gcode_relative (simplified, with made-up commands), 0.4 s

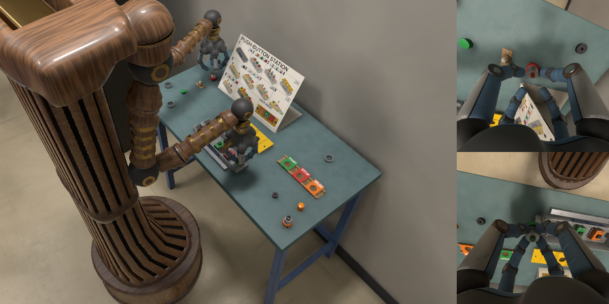R 376 -322 123, 0 -1 -100, 64 76 -1, 23, tips 0 -22 178, 21 0 179, 0 21 178, -21 0 179. L 708 217 88, 0 0 -100, 53 85 0, 49, tips 0 35 179, 35 0 179, 0 -34 179, -35 0 179. Base. Camera -374 -1039 1458, 43 45 -78, 73 -68 1

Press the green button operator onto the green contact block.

T1 G91 G1 X23.6 Y100.0 Z-0.7 A0.0 B-0.1 C-6.0 S8.6
T2 G91 G1 X0.0 Y0.0 Z0.0 A0.0 B0.0 C0.0 S49.6
